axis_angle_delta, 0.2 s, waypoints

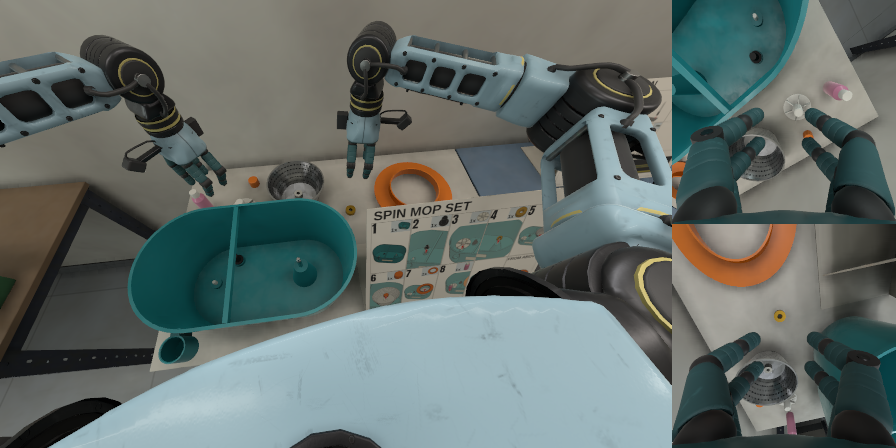R 466 -180 210, -7 4 -100, -93 36 8, 48, tips 19 -32 131, 19 32 131, -19 32 131, -19 -32 131. L 506 164 222, -3 1 -100, 75 66 -1, 42, tips 19 29 131, 19 -29 131, -19 -30 132, -19 29 131. Base. Camera 117 -19 612, 45 -14 -88, -29 -96 0

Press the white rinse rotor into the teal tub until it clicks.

right position: 0.0 0.0 0.0; rotation: 0.85 0.52 0.10 0.1; thumb: 0.0 0.0 0.0; index: 0.0 0.0 0.0; middle: 0.0 0.0 0.0; ring: 0.0 0.0 0.0
left position: 4.9 -1.9 -4.2; rotation: -0.20 -0.66 -0.72 2.1; gripper: 4.2; thumb: 0.0 0.0 0.0; index: 0.0 0.0 0.0; middle: 0.0 0.0 0.0; ring: 0.0 0.0 0.0
base: 0.0 0.0 0.0
